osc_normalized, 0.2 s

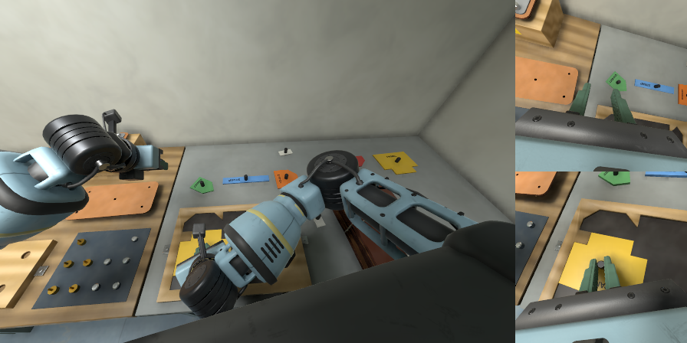R 375 85 34, 63 19 -75, 29 -96 0, 13. L 569 170 190, 56 -9 -82, -17 -99 0, 38. Base. Head -14 48. Camera 176 -19 541, 65 -16 -74, -24 -97 0

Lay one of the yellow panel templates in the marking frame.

[0.000, 0.000, 0.000, 0.000, 0.000, 0.000, 0.52, 0.000, 0.000, 0.000, 0.000, 0.000, 0.000, 0.30, 0.000, 0.000, 0.000, 0.000, 0.000]
